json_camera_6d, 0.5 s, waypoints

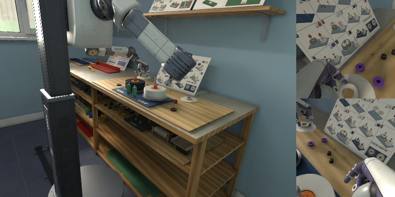R 131 -101 1152, -45 76 46, 41 -28 87, 26, tips 15 18 124, 15 76 125, 6 43 73, -10 40 62, -22 40 57. L -35 -191 1510, 3 99 -10, -98 1 -18, 19, tips 15 -23 124, 15 -71 125, 6 -43 70, -10 -40 62, -21 -39 56. Base. Camera 1208, 5 -94 -33
{"right": {"position": [0.131, -0.101, 1.152], "rotation": [-0.790, -0.582, 0.193, 0.415, -0.275, 0.867], "gripper": 0.026, "thumb": [0.015, 0.018, 0.124], "index": [0.015, 0.076, 0.125], "middle": [0.006, 0.043, 0.073], "ring": [-0.010, 0.040, 0.062], "little": [-0.022, 0.040, 0.057]}, "left": {"position": [-0.035, -0.191, 1.510], "rotation": [0.180, -0.106, -0.978, -0.983, 0.014, -0.183], "gripper": 0.019, "thumb": [0.015, -0.023, 0.124], "index": [0.015, -0.071, 0.125], "middle": [0.006, -0.043, 0.070], "ring": [-0.010, -0.040, 0.062], "little": [-0.021, -0.039, 0.056]}, "base": [0.000, 0.000, 0.000]}

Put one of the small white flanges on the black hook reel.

{"right": {"position": [0.255, -0.069, 1.166], "rotation": [-0.736, -0.611, 0.292, 0.533, -0.258, 0.806], "gripper": 0.033, "thumb": [0.015, 0.014, 0.124], "index": [0.015, 0.080, 0.125], "middle": [0.006, 0.043, 0.074], "ring": [-0.010, 0.040, 0.065], "little": [-0.021, 0.040, 0.059]}, "left": {"position": [-0.054, -0.245, 1.397], "rotation": [0.179, -0.110, -0.978, -0.983, 0.013, -0.181], "gripper": 0.004, "thumb": [0.017, -0.036, 0.121], "index": [0.017, -0.059, 0.122], "middle": [0.006, -0.043, 0.064], "ring": [-0.010, -0.041, 0.058], "little": [-0.021, -0.040, 0.052]}, "base": [0.000, 0.000, 0.000]}
